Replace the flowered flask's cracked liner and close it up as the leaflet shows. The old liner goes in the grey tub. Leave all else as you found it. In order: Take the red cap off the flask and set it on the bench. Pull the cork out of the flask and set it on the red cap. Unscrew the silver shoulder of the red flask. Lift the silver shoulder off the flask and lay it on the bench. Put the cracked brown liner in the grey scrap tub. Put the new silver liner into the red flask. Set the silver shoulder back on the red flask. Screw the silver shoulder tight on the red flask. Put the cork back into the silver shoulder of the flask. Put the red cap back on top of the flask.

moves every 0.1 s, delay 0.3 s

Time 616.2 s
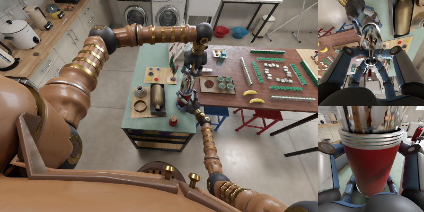C560 R548728405457515589569570521145t500415679i578504679m505580679r419496679e566678246 L549654404507597523412517455034t500528678i528500679m500474678r472501678e441584372 E516559

Rt502516501 L500502499
Rt502516501 L500512499e502506499
Rt502516501 L501524499e503512498
Rt502516501 L501533499e504517497
Rt502516500 L500538499e503520496
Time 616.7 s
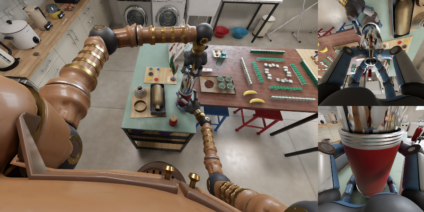C560 R548728405458515589569570521145t500415679i578504679m505580679r419496679e566678246 L549655404507597523412517455034t500528678i528500679m500474678r472501678e441585372 E516559

Rt502516500 L499540498e503523495
Rt502516501 L499540498e503523494
Rt502516501 L500537498e504521494
Rt502516501 L500530498e504517495
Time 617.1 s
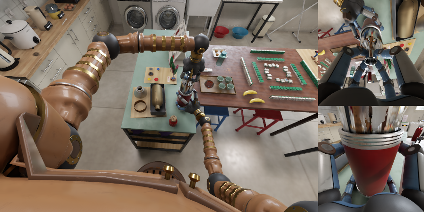C560 R548728405457515589569570521145t500415679i578504679m505580679r419496679e565678246 L549669405506597523412516455034t500528678i528500679m500474678r472501678e442591371 E516559

Rt502516501 L500519498e503511497
Rt502516501 L499510499e502507498
Rt502516501 L499506499e501505498
Rt502516500 L499504499e502503499
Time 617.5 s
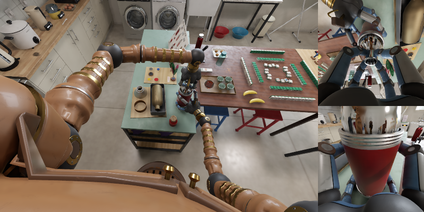C560 R548728405457515589569570521145t500415679i578504679m505580679r419496679e566678246 L549686404506597523412516455034t500528678i528500679m500474678r472501678e443600369 E516559

Rt502516500 Le503500500
Rt502516501
Rt502516501
Rt502516501
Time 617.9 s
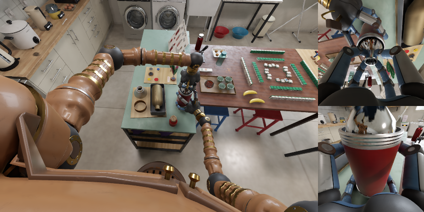C560 R549728405458515589569570521145t500415679i578504679m505580679r419496679e566678246 L549690404507597523412517455034t500528678i528500679m500474678r472500678e444602368 E516559

Rt502516501 L500498499
Rt502516500
Rt502516500
Rt502516501
Rt502516501
Rt502516501 L499500499t500490495i483501492m498514494r515499493
Rt502516501 L499501499500499499500t500499500i499500500m500501500r501500500
Rt502516501 Lt500501500i501500500m500499500r499500500
Rt502516500 L500501499500500500500t500501500i501500500m500499500r499500500
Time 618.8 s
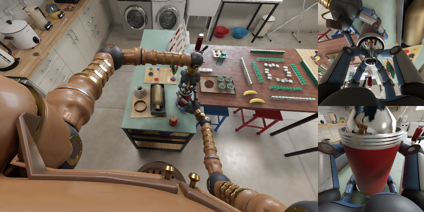C560 R548728405458515589569570521145t500415679i578504679m505580679r419496679e566678246 L549690404507597523412517455034t500528678i528500679m500474678r472501678e444602368 E516559

Rt502516500 Lt500502499i501500499m500499499r499500499
Rt502516501 L500500499t500502499i502500499m500498499r498500499
Rt502516501 L500493499t500509500i510500500m500489500r491500500
Rt502516501 L499480498t500509501i510500500
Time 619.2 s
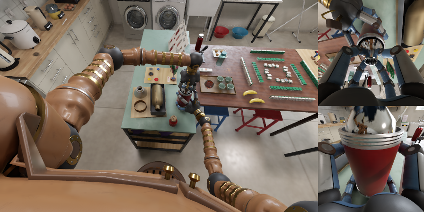C560 R549728405457515589569570521145t500416679i578504679m505580679r419496679e566678246 L549690405507597523413517455039t500530679i530500679m500471679r470501679e443602368 E516559

Rt502516501 L498470496t500506501i507500500
Rt502516501 L498465493i502500500e497482505
Rt502516500 L498472493
Rt502516500 L499486496
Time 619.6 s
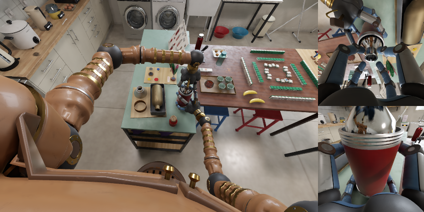C560 R548728405457515589569570521145t500415679i578504679m505580679r419496679e565678246 L549686404507597523413517455055t500538678i538500679m500464678r463501678e443600368 E516559

Rt502516501
Rt502516501
Rt502516501
Rt502516501
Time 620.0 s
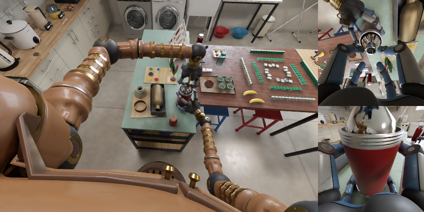C560 R549728405457515589569570521145t500416679i578504679m505580679r419496679e566678246 L548675402507597523413517455059t500539679i540500679m500461679r461501679e441595370 E516559

Rt502516501
Rt502516500 L496496500500498500500t500506500i506500500m500494500r494499500
Rt502516500 L490490502499494500500t500508500i508500500m500492500r492499500
Rt502516501 L479488505499489499500
Rt502516501 L467490508498485498500i503500500e475499499
Rt502516501 L458492510498483498500e468501497
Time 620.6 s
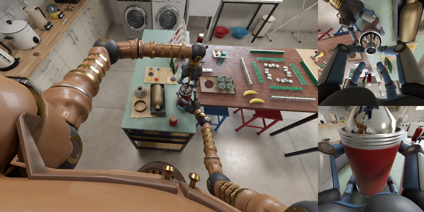C560 R548728405457515589568570521145t500415679i578504679m505580679r419496679e566678246 L547675403507597523413517454062t500541679i541500679m500459679r460500679e440595370 E516559

Rt502516501 L454494512498482499500e466503495
Rt502516501 L453496512497482499500e468503494
Rt502516501 L453498512497482499500e468503493
Rt502516500 L452498512497482499500e467504491
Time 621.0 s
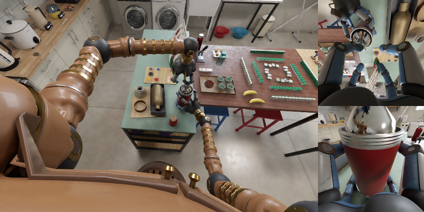C560 R548728405457515589569570521145t500415679i578504679m505580679r419496679e566678246 L534671406504597522425518436075t500547679i547500679m500453679r453500679e429594369 E516559

Rt502516500 L451499512497482499500e468505490
Rt502516501 L451499513498482499500e469504489
Rt502516501 L452500513498483499500e472504489
Rt502516501 L454502512498483499500e475504489
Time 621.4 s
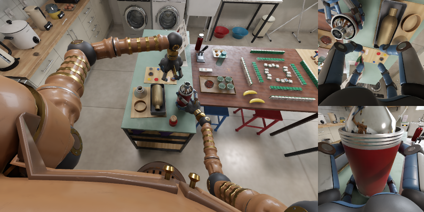C560 R549728405457515589568570521145t500415679i578504679m505580679r419496679e566678246 L513670412501598519446516418075t500547679i547500679m500453679r453500679e414596366 E516559

Rt502516501 L456505511497482499500
Rt502516501 L459508511497482499500
Rt502516501 L463511510498482499500
Rt502516500 L466514509498482499500e488510490
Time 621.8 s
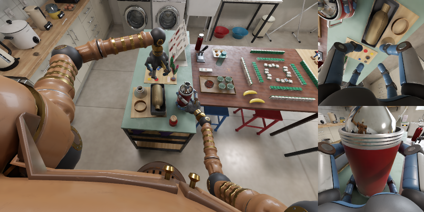C560 R549728405457515589569570521145t500416679i578504679m505580679r419496679e566678246 L492670418499599515470514406075t500547679i547500679m500453679r453500679e400598360 E516559

Rt502516500 L468517508498482499500e490509491
Rt502516501 L471520507498482499500e494512492
Rt502516501 L474523506498482499500e496515492
Rt502516501 L477526505498482499500e499516493
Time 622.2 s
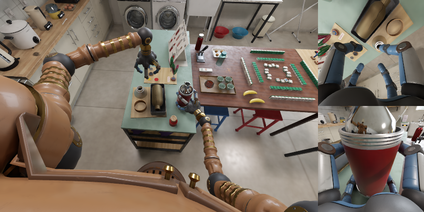C560 R549728405457515589569570521145t500415679i578504679m505580679r419496679e566678246 L475676422498599510497510401075t500547679i547500679m500453679r453500679e392602355 E516559

Rt502516501 L481529504498483499500e502517493
Rt502516501 L484532504498483499500e505519493
Rt502516501 L486536503498482499500e508521494
Rt502516500 L490538502499483499500e509521494
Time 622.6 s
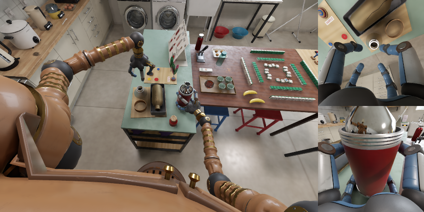C560 R549728405457515589569570521145t500416679i578504679m505580679r419496679e566678246 L463686426498600506525506403075t500547679i547500679m500453679r453500679e388608350 E516559

Rt502516500 L493539501499484499500e512520495
Rt502516501 L496535500499486499500e513518497
Rt502516501 L498527499499489499500e511514498
Rt502516501 L500516499500494500500
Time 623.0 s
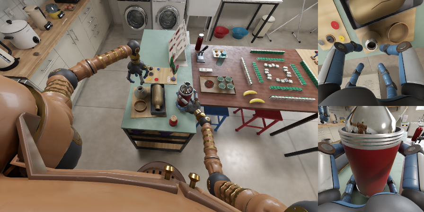C560 R549728405457515589569570521145t500415679i578504679m505580679r419496679e566678246 L457700427499600502547502412075t500547679i547500679m500453679r453500679e391617347 E516559

Rt502516501 L501505498501498500500
Rt502516501
Rt502516501
Rt502516500 L501499499
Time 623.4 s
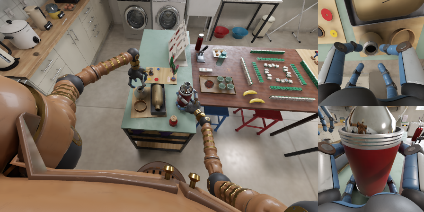C560 R549728405457515589569570521145t500415679i578504679m505580679r419496679e566678246 L456715428500600499564499423075t500547679i547500679m500453679r453500679e394623346 E516559

Rt502516500 L501505499t500498499i497500499m500503499r502500499
Rt502516501 L500516498t500494498i492500498m500508498r508500498
Rt502516501 L500523498t500498500i497500500m500502500r502500500
Rt502516501 L500525498t500495499i493500498m500507498r507500498
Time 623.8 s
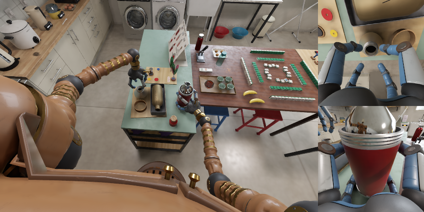C560 R549728405457515589569570521145t500415679i578504679m505580679r419496679e566678246 L456715428500600500564500423075t500547679i547500679m500453679r453500679e394624345 E516559

Rt502516501 L500522499t500502501i504500501m500497501r497500501
Rt502516501 L501519498e510505502
Rt502516501 L501512498t500497501i498500502m500502502r501500502
Rt502516500 L500504499501499500500t500490501i490500501m500510501r510500501
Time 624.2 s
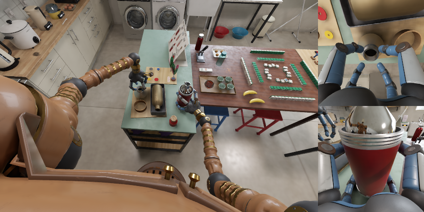C560 R549728405457515589569570521145t500415679i578504679m505580679r419496679e566678246 L455724428500600500564500423066t500543678i542500678m500458678r458500677e397628344 E516559

Rt502516500 Lt500489500i488500500m500511500r511500500
Rt502516501 L500498499500501500500t500497499i494500498m500506498r506500498
Rt502516501 L501499499t500491496i486500494m500515494r513500494
Rt502516501 Lt500483492i477500488m500525488r522500489
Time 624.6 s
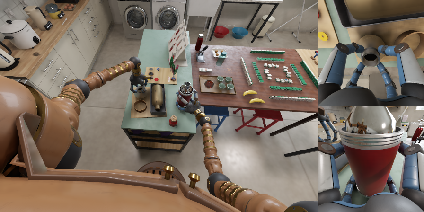C560 R549728405457515589569570521145t500415679i578504679m505580679r419496679e566678246 L455730427500600500564500423060t500539679i540500679m500460679r459500679e399629344 E516559

Rt502516501 L501498499500499500500t500479490i472499486m500529485r527500487
Rt502516501 Lm500529485r526500487
Rt502516501
Rt502516500
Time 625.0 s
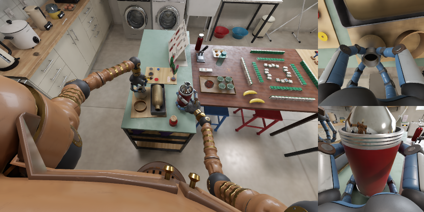C560 R549728405457515589569570521145t500415679i578504679m505580679r419496679e566678246 L455730427500600500563500423051t500535678i534500678m500465678r466500677e399629344 E516559

Rt502516500
Rt502516501
Rt502516501
Rt502516501
Rt502516501 L501498499
Rt502516501
Rt502516501
Rt502516500
Rt502516500 L501496498
Rt502516501 L501485498
Rt502516501 L500471499500499500500
Rt502516501 L500457499500497500500e489484505
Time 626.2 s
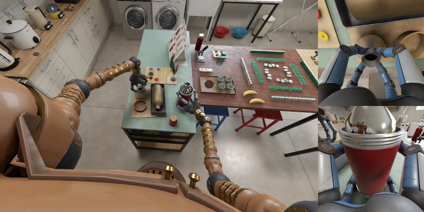C560 R549728405457515589569570521145t500415679i578504679m505580679r419496679e566678246 L456730428500600500564500423050t500534678i534500678m500465678r466500677e399629344 E516559

Rt502516501 L500449498500496500500e487480507
Rt502516501 L500445499500496501500e489479508
Rt502516501 L501444499499496500500e492479508
Rt502516500 L501443499499496500500e493478509
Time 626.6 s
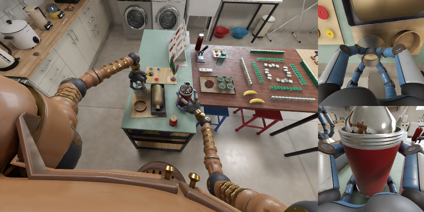C560 R549728405457515589569570521145t500415679i578504679m505580679r419496679e566678246 L456719427501600500566500425050t500534678i534500678m500465678r466500677e395626344 E516559

Rt502516500 L501444499499496500500e494477509
Rt502516501 L501445499499496500500e496477510
Rt502516501 L501444499499496500500e497476510
Rt502516501 L502444499499496500500m500530484e498475510
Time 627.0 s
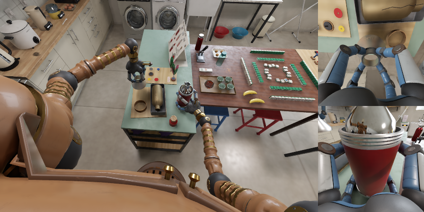C560 R549728405457515589569570521145t500415679i578504679m505580679r419496679e566678246 L455695428500600501570500429050t500534678i534500678m500465678r466500677e389617346 E516559

Rt502516501 L503444498500496500500e500475511
Rt502516501 L509445497500496500500e504477512
Rt502516501 L517447495499495500500e510477515
Rt502516500 L529454492499495501500e514470518
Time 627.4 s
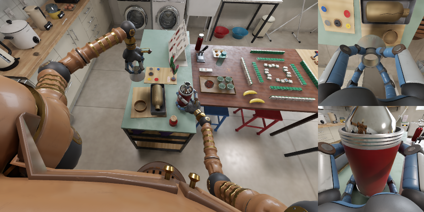C560 R549728405457515589569570521145t500415679i578504679m505580679r419496679e566678246 L456674427500600500574500432050t500534678i534500678m500465678r466500677e386606349 E516559

Rt502516500 L539463490499495501500e518466520
Rt502516501 L547474488500495500500e525476520
Rt502516501 L551484487500495500500e531490518
Rt502516501 L553493486499496500500e536498517
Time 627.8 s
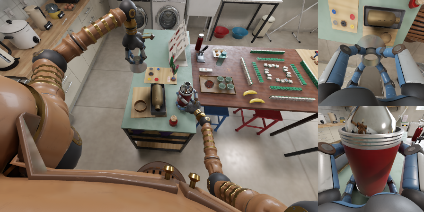C560 R549728405457515589569570521145t500415679i578504679m505580679r419496679e567678246 L463649426500600500579500439050t500534678i534500678m500465678r466500677e388595355 E516559

Rt502516501 L553497486499496500500e538499516
Rt502516501 L554499486500496499500e538501514
Rt502516501 L554499485501497499500e540501513
Rt502516500 L554499485501497500500e542501512
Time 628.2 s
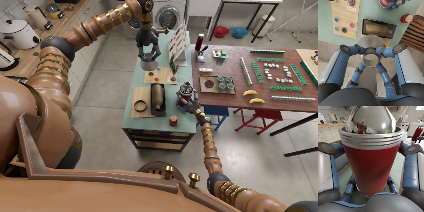C560 R549728405457515589569570521145t500415679i578504679m505580679r419496679e566678246 L484641421500600500583500445050t500534678i534500678m500465678r466500677e399588363 E516559

Rt502516500 L554499485500496500500e545500511
Rt502516501 L554499485500496499500e544499509
Rt502516501 L554500486500496499500e545498507
Rt502516501 L552505486501496500500e547501505
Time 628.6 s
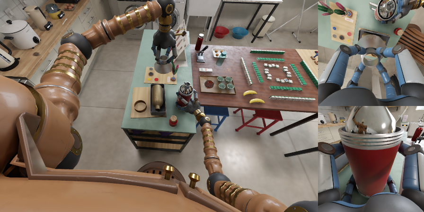C560 R549728405457515589569570521145t500415679i578504679m505580679r419496679e566678246 L507641415500600500586500449050t500534678i534500678m500465678r466500677e416588368 E516559

Rt502516501 L551512486501496500500e545504502
Rt502516501 L546523487501495499500e540511499
Rt502516501 L538533489501495499500e534516496
Rt502516500 L526543492500495499500e525521494
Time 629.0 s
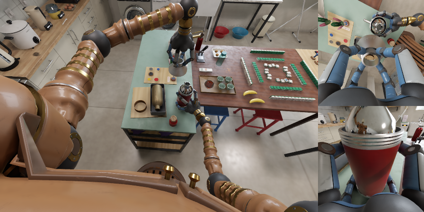C560 R549728405457515589569570521145t500415679i578504679m505580679r419496679e566678246 L530642410499600500589500455050t500534678i534500678m500465678r466500677e435588371 E516559

Rt502516500 L516547495500496499500e517524493
Rt502516501 L507543497501497499500e508524493
Rt502516501 L501535498e504520494
Rt502516501 L499529498e503521493
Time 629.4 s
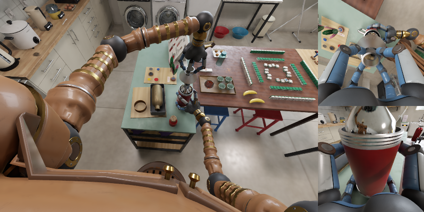C560 R548728405457515589568570521145t500415679i578504679m505580679r419496679e565678246 L547656405499600499593501462050t500534678i534500678m500465678r466500677e450594370 E516559

Rt502516501 L499526499
Rt502516501 L499524499
Rt502516500 L499519499500499500500
Rt502516500 L499510499
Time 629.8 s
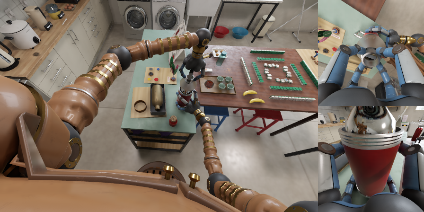C560 R548728405458515589569570521145t500415679i578504679m505580679r419496679e565678246 L550671405499600500594500465050t500534678i534500678m500465678r466500677e452603367 E516559

Rt502516501 L499503499
Rt502516501 Lm500531483r525500488
Rt502516501
Rt502516501
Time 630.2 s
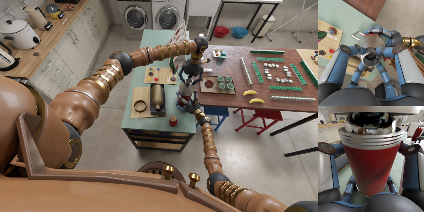C560 R548728405457515589569570521145t500416679i578504679m505580679r419496679e566678246 L550681405500600499594500465050t500534678i534500678m500465678r466500677e453608365 E516559

Rt502516501
Rt502516500
Rt502516500 L499499499
Rt502516501
Rt502516501
Rt502516501
Rt502516501
Rt502516501 L499500499
Rt502516501 L497502499
Rt502516500 L497504498
Rt502516500 L498504498
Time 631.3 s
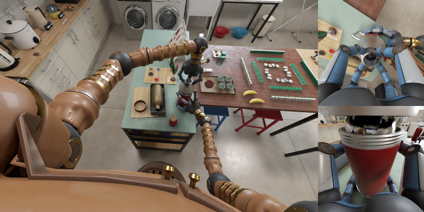C560 R548728405457515589569570521145t500415679i578504679m505580679r419496679e566678246 L549681405500600500594500465050t500534678i534500678m500465678r466500677e453608365 E516559

Rt502516501 L500504499
Rt502516501 L500505499
Rt502516501 L500505499
Rt502516501 L499505499
